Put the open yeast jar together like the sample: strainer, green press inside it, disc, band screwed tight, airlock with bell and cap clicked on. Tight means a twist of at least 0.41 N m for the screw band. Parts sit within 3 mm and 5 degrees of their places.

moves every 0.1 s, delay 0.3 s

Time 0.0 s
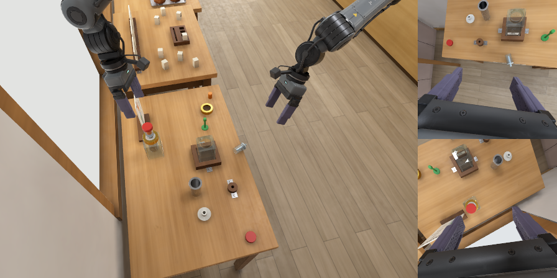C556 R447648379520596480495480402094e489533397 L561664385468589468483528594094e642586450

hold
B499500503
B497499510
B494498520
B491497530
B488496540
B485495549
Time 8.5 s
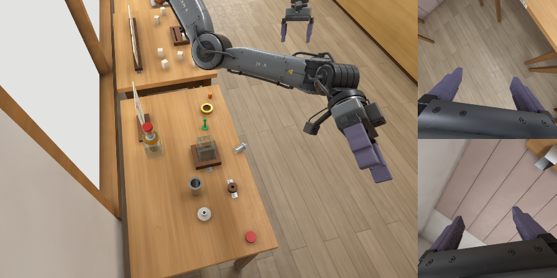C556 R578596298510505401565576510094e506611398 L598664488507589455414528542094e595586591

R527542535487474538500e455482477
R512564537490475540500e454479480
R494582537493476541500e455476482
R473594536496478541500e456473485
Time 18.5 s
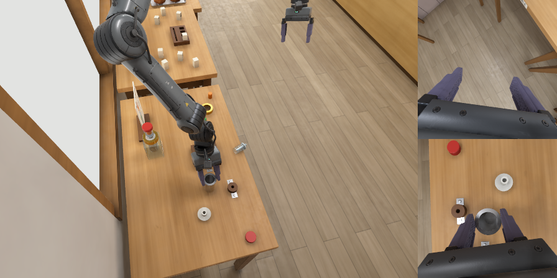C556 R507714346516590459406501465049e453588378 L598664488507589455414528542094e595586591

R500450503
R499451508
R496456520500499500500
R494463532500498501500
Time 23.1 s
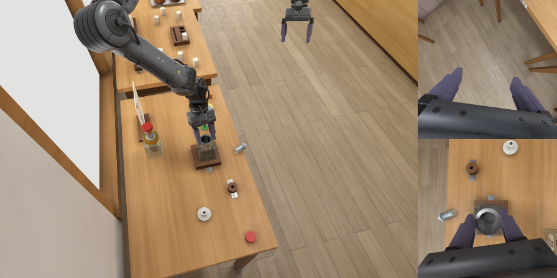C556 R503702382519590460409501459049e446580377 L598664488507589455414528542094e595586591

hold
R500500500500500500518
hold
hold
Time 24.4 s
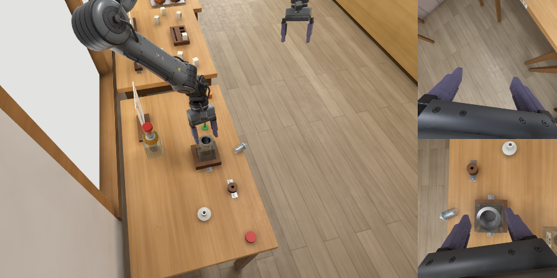C556 R503699383518590461409501458067e445578377 L598664487507589455414528542094e595586591

R497516550502493501500
R497516549502493502500
R497514543502493502500
R498511535501494501500
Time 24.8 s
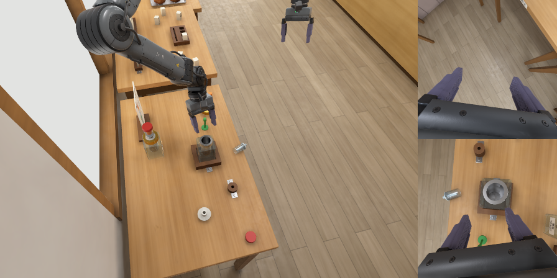C556 R502701400520591465413500451065e446584378 L598664487507589455414528542094e595586591

R498508525501496500500
R499506517501498500500
R500503508
hold
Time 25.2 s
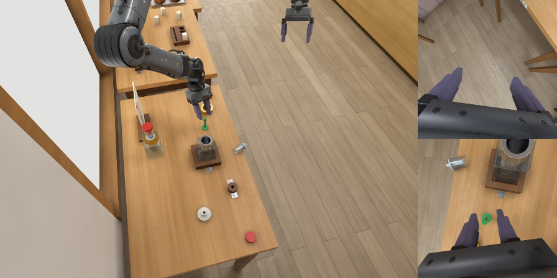C556 R500708419521593469419500442036e450596381 L598664488507589455414528542094e595586591

hold
hold
R502507497
R504514495
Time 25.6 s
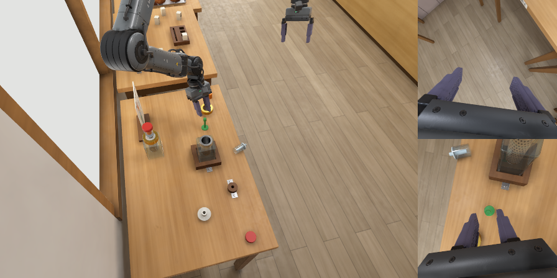C556 R500709424522593470420500441036e451599383 L598664487507589455414528542094e595586591

R505516495500499500500
R504515495
R503512496
R502509497
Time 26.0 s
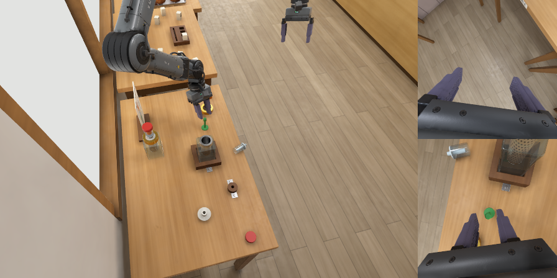C556 R501714422522593470420500440036e452601384 L598664488507589455414528542094e595586591

R501505499
hold
hold
R500500500500500500464
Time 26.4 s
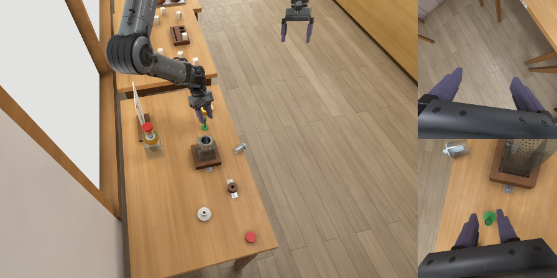C556 R502718421522593470420500440036e453603384 L598664488507589455414528542094e595586591

hold
hold
hold
hold
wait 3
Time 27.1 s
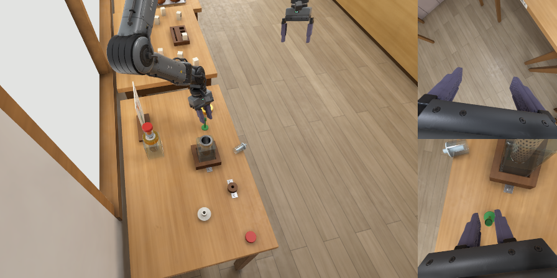C556 R502718421522593470420500440022e454603384 L598664487507589455414528542094e595586591

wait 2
R500488500500501500500
R500475499
R500464495500502500500
R500456492500503500500
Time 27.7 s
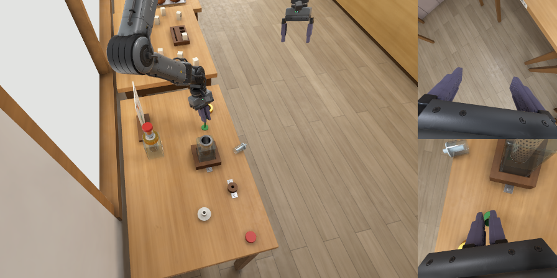C556 R502718421522593470420500440013e454603384 L598664488507589455414528542094e595586591

R500455482500504500500
R501458472500505500500
R501464463500505500500
R500469458500506500500
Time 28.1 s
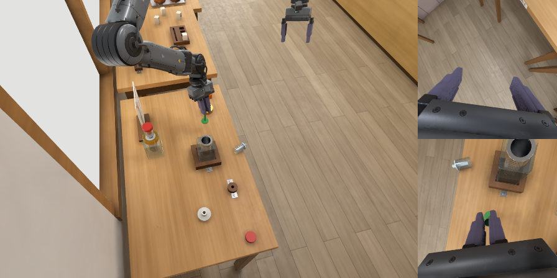C556 R502701418521593470418500443013e449593381 L598664488507589455414528542094e595586591

R500472456500506500500
R500473456500506501500
R501478460500506501500
R501486465499505500500
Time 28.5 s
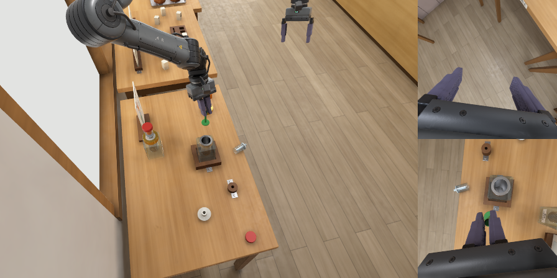C556 R503685402519593468413501450013e443575377 L598664488507589455414528542094e595586591

R501498474499503500500
R500509482500502500500
R500514492
R500514498
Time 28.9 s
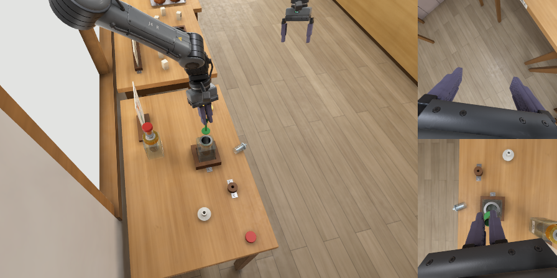C556 R503677385516593466410500457013e439564377 L598664487507589455414528542094e595586591

R500509500
hold
hold
hold
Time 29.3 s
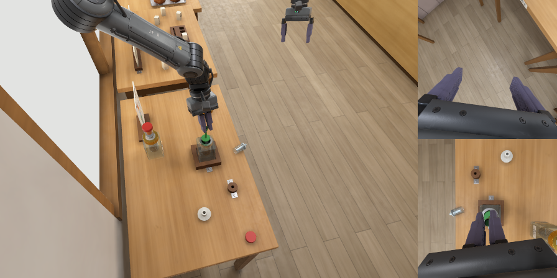C556 R503682382516593466409500458013e440566377 L598664488507589455414528542094e595586591

R501504501
R501508501
R500509500
R500507500
R500506500
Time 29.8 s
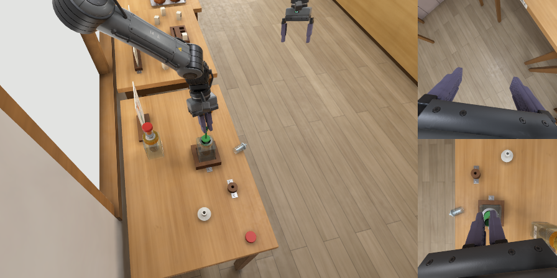C556 R503683382516593466409500458013e440567377 L598664487507589455414528542094e595586591

R500505500
R500503500
hold
hold
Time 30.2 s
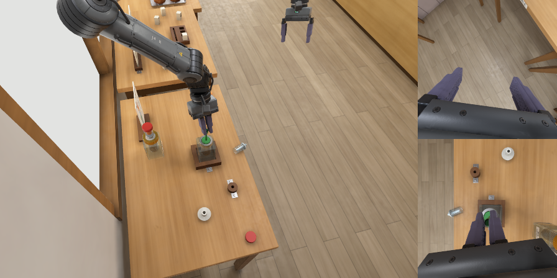C556 R504687382516593466409500458013e441569377 L598664487507589455414528542094e595586591

R500509500
R500519500
R500525501
R499525500
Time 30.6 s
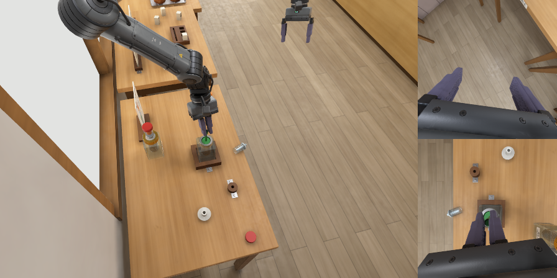C556 R503688382516593466409500458013e442570377 L598664487507589455414528542094e595586591

R499520500
R500514501
R500507500
hold
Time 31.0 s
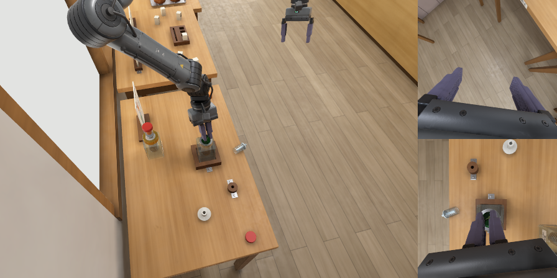C556 R503697382516593466409500458013e444576377 L598664488507589455414528542094e595586591

hold
hold
R501500500500500500517
hold
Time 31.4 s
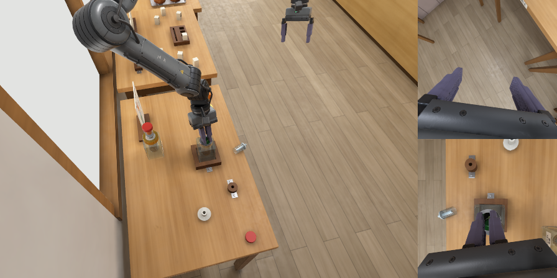C556 R503701382516593466409500458013e445579377 L598664487507589455414528542094e595586591

R500500500
hold
hold
hold
hold
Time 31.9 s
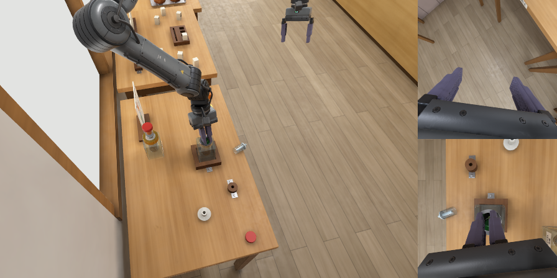C556 R503701382516593466409500458013e445579377 L598664487507589455414528542094e595586591

hold
hold
hold
R500493498
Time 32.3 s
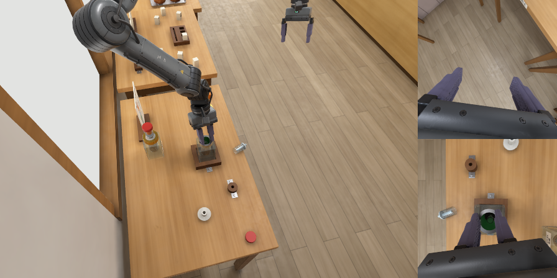C556 R503701382516593466409500458030e445579377 L598664487507589455414528542094e595586591

R500487495500501500500
R500492484499502500500
R499502474499502500512
R498511463498503500500
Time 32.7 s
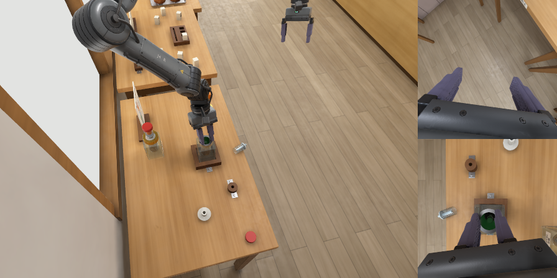C556 R503700382516593466409500458030e445578377 L598664488507589455414528542094e595586591

R498517456498504499500
R498520454498503499500e508508499
R498521453498503499500
R498521453498504499500
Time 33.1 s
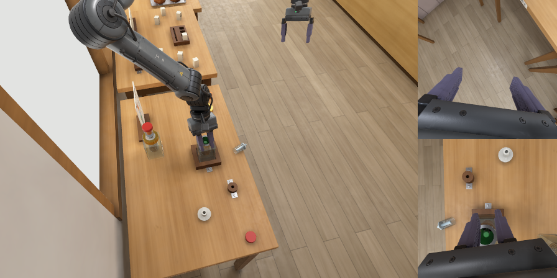C556 R503700371515592464408500462030e444577377 L598664487507589455414528542094e595586591

R496521454498504500500
R497520454497504499500
R499520455497504499500
R498517462498503500500
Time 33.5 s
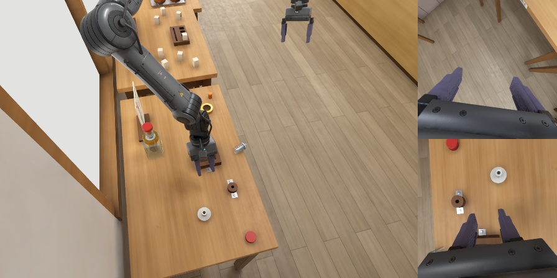C556 R502711347514591460405500467042e450585377 L598664487507589455414528542094e595586591

R499514469498502500500
R499510477498502500500
R499507485
R499503492
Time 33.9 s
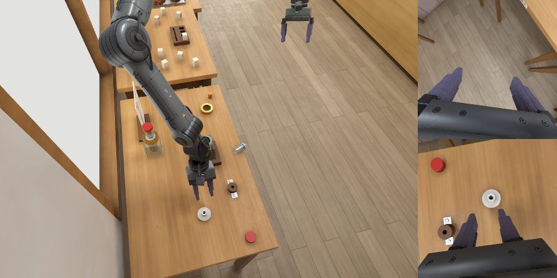C556 R501718331512589457404500472042e455592379 L598664488507589455414528542094e595586591

hold
R500500500
hold
R500502500
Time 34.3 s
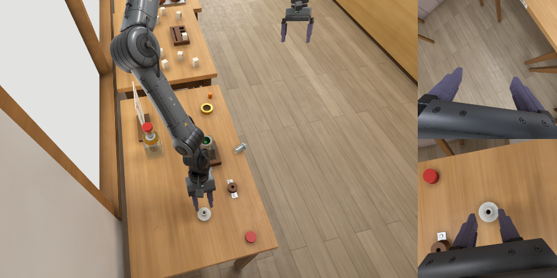C556 R501721323512589455404499474042e459597380 L598664487507589455414528542094e595586591

R501508497500500499500
R502514495
R502517494
R503516492
R502513493
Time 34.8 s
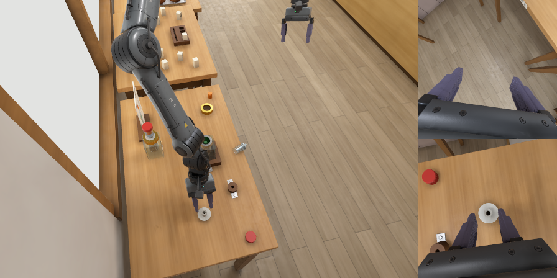C556 R501723322512589455404500474042e460598381 L598664487507589455414528542094e595586591

R502509495
R500505497
R500501499
hold
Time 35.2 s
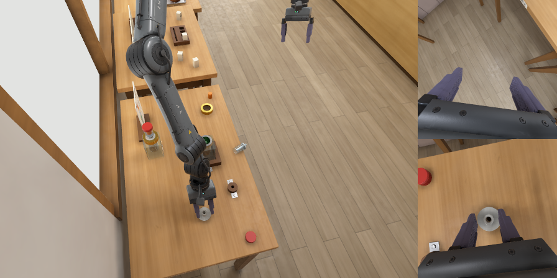C556 R502730319512589456404500474042e466606385 L598664488507589455414528542094e595586591

R500500500500501500460
R500500500500500500460
R500500500500500500460
R500500500500500500465
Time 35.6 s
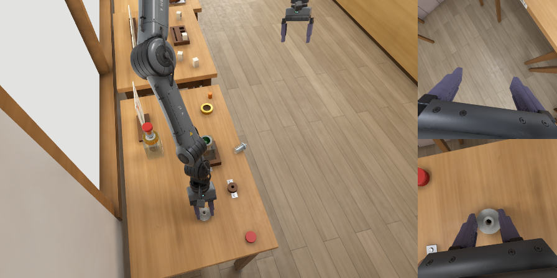C556 R502731319512589455403500474042e467608385 L598664487507589455414528542094e595586591

hold
hold
R500500500
hold
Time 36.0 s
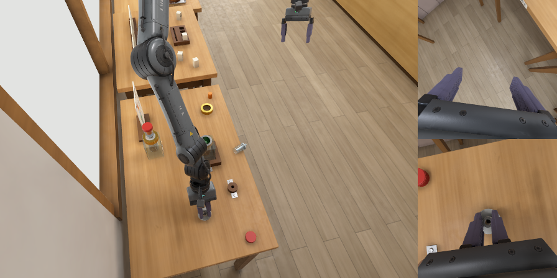C556 R502731319512589455403500474019e467608386 L598664487507589455414528542094e595586591

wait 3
R500489501
R500476505
R499468516500499500500
R500468531501498500500
R501470542501497500500
R502471545500496500500
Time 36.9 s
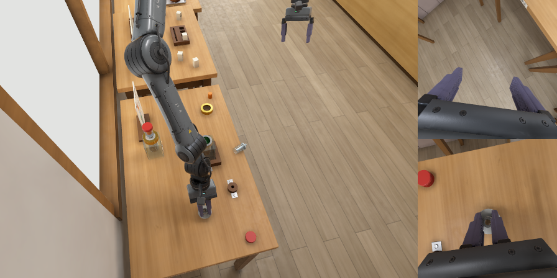C556 R502726320512589455403500474019e463602382 L598664488507589455414528542094e595586591

R501473547500496500500
R501474548500497500500
R501474548501497500500
R501473547501496500500
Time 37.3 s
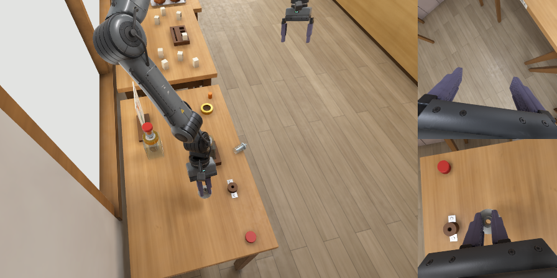C556 R503712336514589456405500470019e451587378 L598664487507589455414528542094e595586591

R501473547500496500500
R501475547500496500500
R501479544500497500500
R501485539500497500500
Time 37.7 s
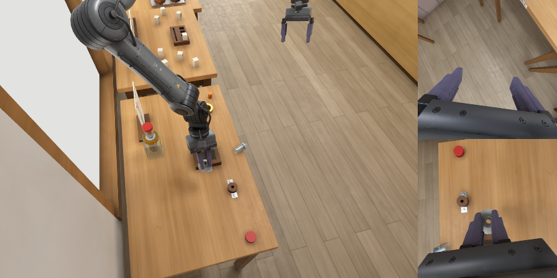C556 R503698360517589457407500464019e443574377 L598664487507589455414528542094e595586591

R501497530
R500508520501499500500
R500514510
R500515503
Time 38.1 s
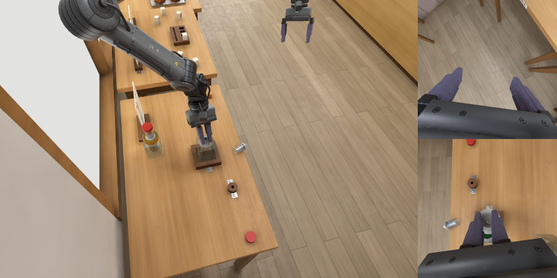C556 R503690376519589458408500460019e441571377 L598664487507589455414528542094e595586591

R501510500
hold
R500500500
hold
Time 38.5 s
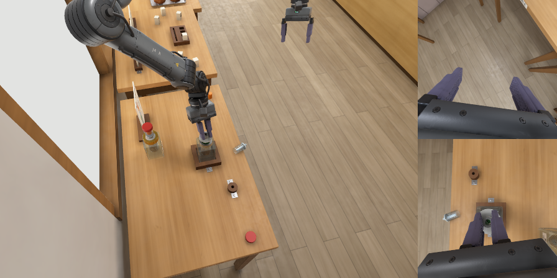C556 R503695382519589458409500459019e443576377 L598664487507589455414528542094e595586591

hold
R499504500499499500500
R499508500
R500509501
R501507500
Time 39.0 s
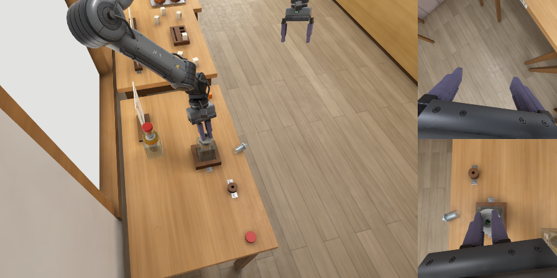C556 R503696382519589458409500459019e443577377 L598664487507589455414528542094e595586591

R500506500
R500505500
R500503500
hold
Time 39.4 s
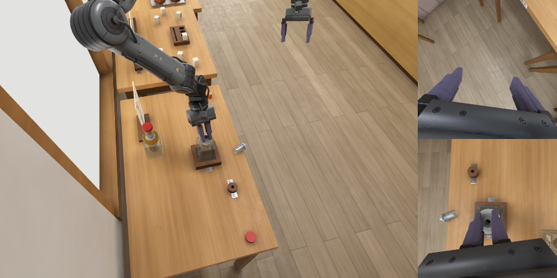C556 R503699382519589458409500458019e444579378 L598664488507589455414528542094e595586591

hold
R500502500
R500500500500500500517
hold
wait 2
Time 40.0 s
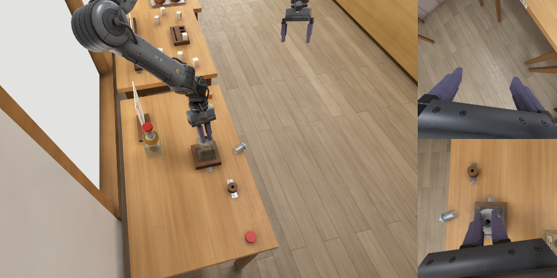C556 R503700382519589458409500458019e444580378 L598664487507589455414528542094e595586591

hold
hold
hold
hold
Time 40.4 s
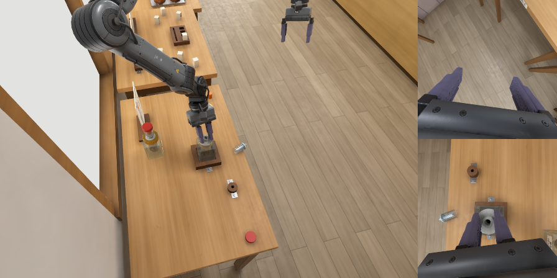C556 R503700382519589458409500458034e444580378 L598664487507589455414528542094e595586591

R500492501
R500487505501499500500
R500491516503498501500
R500499529505496503540
R501507541507494504540
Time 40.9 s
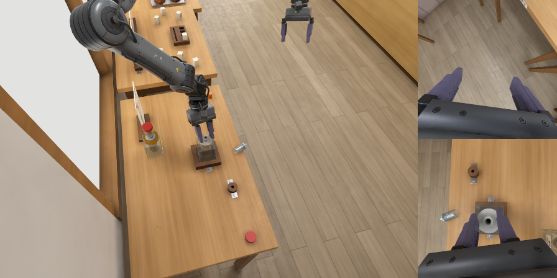C556 R503698382520589458409500458036e444579378 L598664488507589455414528542094e595586591

R501512547508493504540e512516500
R500515550509493505540e515521501
R501515550509493506540
R500516551509493506527
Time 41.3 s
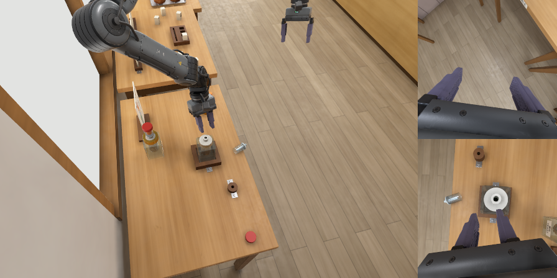C556 R503698397518593467412500452036e444580378 L598664487507589455414528542094e595586591

R500515551509493506500
R500515550509493506500
R500515549508493506500
R500516548508493506500
